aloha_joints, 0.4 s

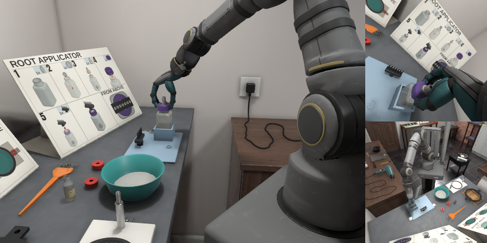R joints 35 23 25 100 18 28 -44, 554 -58 120, -1 0 -100, 96 28 -1, 36, tips 13 15 104, 20 64 105, 5 63 105. Torso joints 530. Base. Camera -40 439 357, 67 -65 -36, -70 -72 0
[0.608, 0.410, 0.434, 1.744, 0.311, 0.480, -0.773, 0.44, 0.013, 0.015, 0.104, 0.020, 0.064, 0.105, 0.005, 0.063, 0.105, 0.530, 0.000, 0.000, 0.000]

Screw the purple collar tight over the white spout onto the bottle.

[-0.395, 0.397, -0.482, 1.773, -0.383, 0.521, 0.936, 0.26, 0.015, 0.039, 0.098, 0.018, 0.050, 0.102, 0.005, 0.051, 0.101, 0.530, 0.000, 0.000, 0.000]
